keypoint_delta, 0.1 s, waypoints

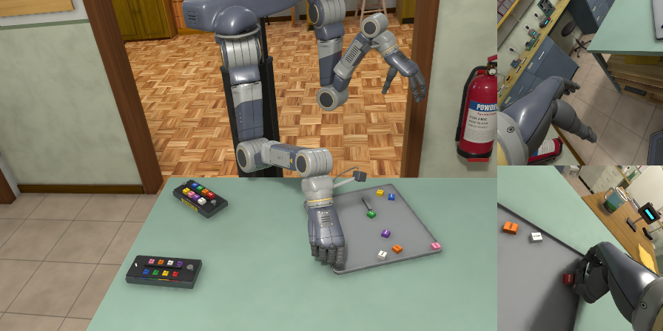R 108 770 716, 0 100 0, 8 0 -100, 3, tips 18 34 106, 18 59 107, 7 44 70, -10 40 62, -21 39 56. L 419 637 1274, 0 100 0, -73 0 69, 96, tips 15 12 123, 21 -106 124, 4 -106 125, -13 -107 122, -28 -104 102. Base. Camera 775, -7 55 83, 99 12 0

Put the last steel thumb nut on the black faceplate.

R500498500500500496500500504t501505498i501495497m500500495r500500496l500501497 L500500500 B500500500
